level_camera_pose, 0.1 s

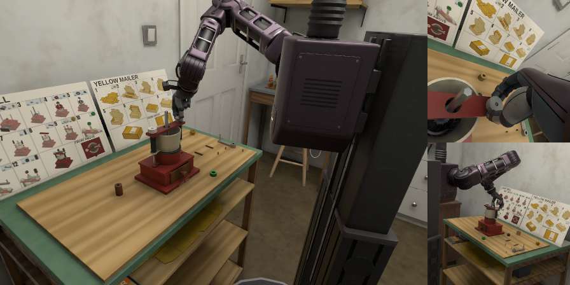R -105 305 824, 0 100 -2, -39 1 92, 19, tips 12 22 104, 20 54 105, 6 55 105, -8 36 47, -18 35 42. Base. Camera 523, 2 43 90, 100 -5 0
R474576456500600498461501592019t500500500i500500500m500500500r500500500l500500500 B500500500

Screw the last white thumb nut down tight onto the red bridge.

R474576456500600500506500600005t501511497i499495499m499491497r500501500
